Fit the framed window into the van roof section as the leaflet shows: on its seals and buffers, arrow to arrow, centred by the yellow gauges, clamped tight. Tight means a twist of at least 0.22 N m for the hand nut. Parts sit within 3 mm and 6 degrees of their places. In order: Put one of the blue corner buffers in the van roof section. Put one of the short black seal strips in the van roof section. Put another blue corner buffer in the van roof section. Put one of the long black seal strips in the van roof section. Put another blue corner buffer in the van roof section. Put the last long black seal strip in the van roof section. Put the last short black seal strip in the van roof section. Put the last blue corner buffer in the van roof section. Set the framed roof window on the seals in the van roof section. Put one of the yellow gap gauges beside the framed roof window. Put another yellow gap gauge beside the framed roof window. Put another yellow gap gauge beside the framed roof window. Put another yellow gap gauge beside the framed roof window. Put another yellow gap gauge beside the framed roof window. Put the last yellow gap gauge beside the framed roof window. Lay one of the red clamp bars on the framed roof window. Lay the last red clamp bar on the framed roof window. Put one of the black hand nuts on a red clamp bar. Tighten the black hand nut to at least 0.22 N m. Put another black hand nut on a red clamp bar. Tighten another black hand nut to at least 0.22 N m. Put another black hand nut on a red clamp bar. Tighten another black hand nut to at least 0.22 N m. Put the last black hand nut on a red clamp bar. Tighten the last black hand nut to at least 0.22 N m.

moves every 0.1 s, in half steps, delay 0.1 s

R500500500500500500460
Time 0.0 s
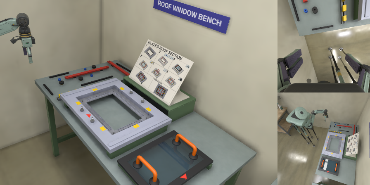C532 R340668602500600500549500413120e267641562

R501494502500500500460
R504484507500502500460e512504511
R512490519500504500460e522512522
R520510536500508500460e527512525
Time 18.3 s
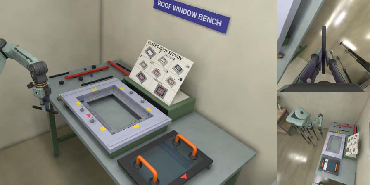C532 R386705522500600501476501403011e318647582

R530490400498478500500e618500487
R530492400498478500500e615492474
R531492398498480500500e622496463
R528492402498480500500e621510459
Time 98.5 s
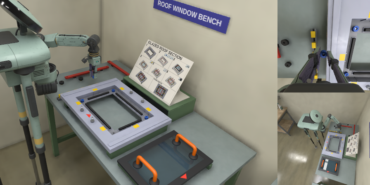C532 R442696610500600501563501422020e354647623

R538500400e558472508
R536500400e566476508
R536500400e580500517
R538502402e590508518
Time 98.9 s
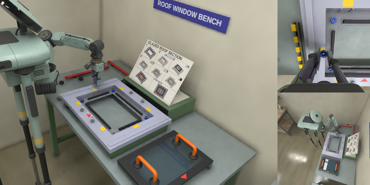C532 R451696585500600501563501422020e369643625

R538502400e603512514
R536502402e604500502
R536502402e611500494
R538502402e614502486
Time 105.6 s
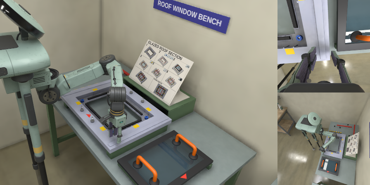C532 R490700465500600500554500416046e473647554

B491463467
B490461465
B489460464
B489459463
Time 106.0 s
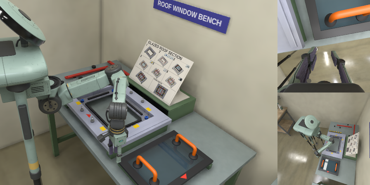C532 R492700430500600500544500410046e484647524

B489458462
B489457461
B489456461
B489456461
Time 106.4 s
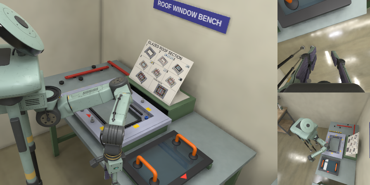C532 R489700394500600500533500406046e493647488

B489458463
B489459463
B490460464
B491462466
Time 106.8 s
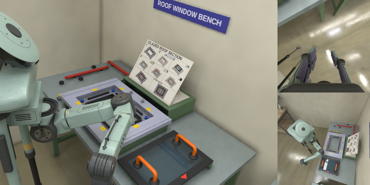C532 R483700361500600500522500402046e497647454

B491464468
B492467470
B493470473
B493473476
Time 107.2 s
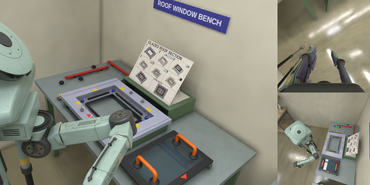C532 R475700336500600500513500401046e498647426

B494477480
B495481483
B497484486
B498488489
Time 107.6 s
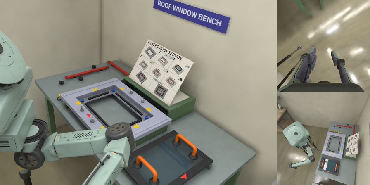C532 R470700323500600500509500400046e497647409

B498492493
hold
hold
hold
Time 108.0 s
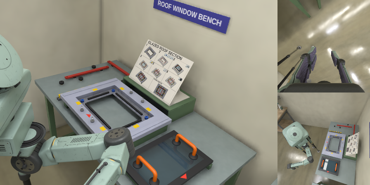C532 R469700320500600500508500400046e496647405

hold
hold
hold
R507498512500496502500
R518496527500490502500
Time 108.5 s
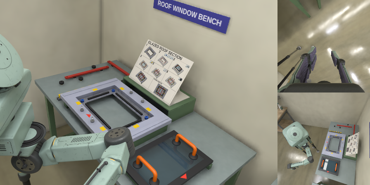C532 R469700320500600500508500400046e497647407

R532492547499482504500
R544490564499474506500
R556488577496470507500
R560488584496468507500e491506607
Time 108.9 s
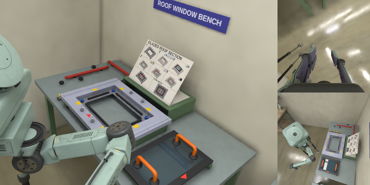C532 R479698333496600497526498404046e497649423

R561488589496466507500e484508609
R561488589496464507500e477508604
R560488586496466507500
R562488587496466507500
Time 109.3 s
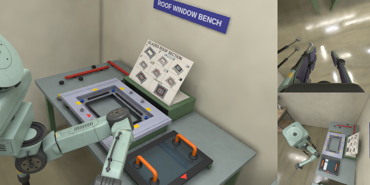C532 R490696351492599493548497412046e492651447

R561490589496466507500
R561490589495466505500
R562492587495466505500
R562492585495466505500e457510566
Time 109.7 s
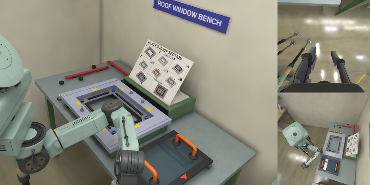C532 R503693370490598486569496428046e484656465

R562492587495466505500e457508560
R560492586493466502500e459508552
R563492587493466502500
R565492590493466502500
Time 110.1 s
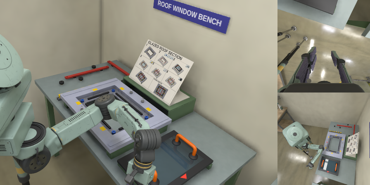C532 R517691390492597478586495449046e474659477

R562494587493466502500
R560494586494466501500
R560494586492466500500e471506526
R563496587492466500500e474504523
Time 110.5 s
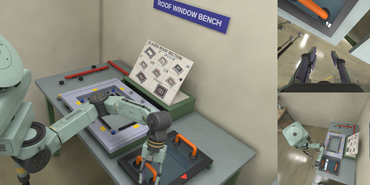C532 R530690409497595470596495473046e467661484

R563498587494466501500e479506518
R563500587494466499500e485504513
R563502587492466498500
R563502587493464496500
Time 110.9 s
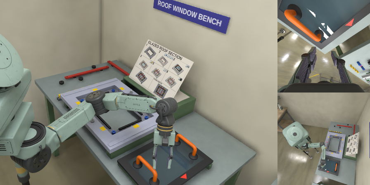C532 R546689431506593464600494502046e464663487

R563504587493464496500
R562504587493466496500
R563506587493466496500e502500499
R565506588493464496500e508496494
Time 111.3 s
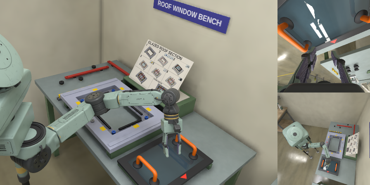C532 R558690448516591461597493525046e464665488

R562504585495466495500e513500491
R562504585496466493500e515502489
R558506576496468493500e515500487
R552510568495472495500
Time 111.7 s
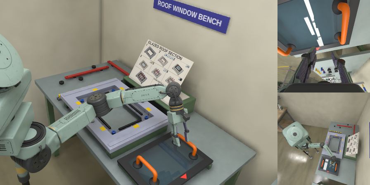C532 R572692470530588463585493552046e468665485

R539514551497480495500
R530522538499484496500
R518524519500490498500
R509520506
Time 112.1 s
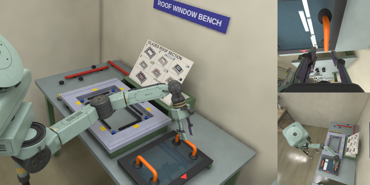C532 R579695479536586465578492562046e471666482

R504510501
hold
hold
R502516500
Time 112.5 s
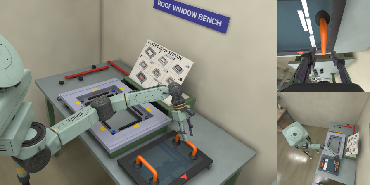C532 R579697479537586465578492562046e471667482

R503532505500498498500
R505544505
R503546505500500500500
R501540502
